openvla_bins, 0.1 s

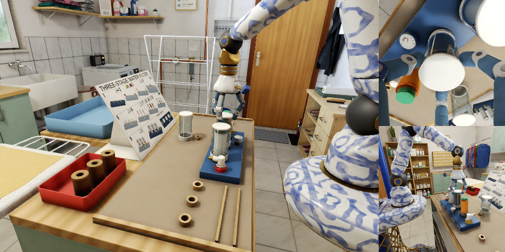R 126 -35 789, -2 93 37, -100 -2 -1, 51, tips 0 -34 146, 29 16 145, -30 17 146. Base. Camera 422, 2 -93 -37

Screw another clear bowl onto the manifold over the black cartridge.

128 128 128 127 166 143 65 128 128 128 128 128 128 128 128 128 128 128 128
